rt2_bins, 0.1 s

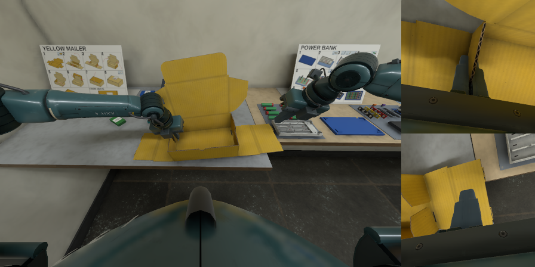R 470 -274 139, 37 20 -91, -2 -98 -22, 0. L 495 104 27, 32 -16 -93, -3 -99 16, 2. Base. Head 0 46. Camera 108 0 439, 70 0 -72, 0 -100 0

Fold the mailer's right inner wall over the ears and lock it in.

0 129 121 116 136 127 128 254 128 128 128 127 128 128 255 128 128 128 128 128
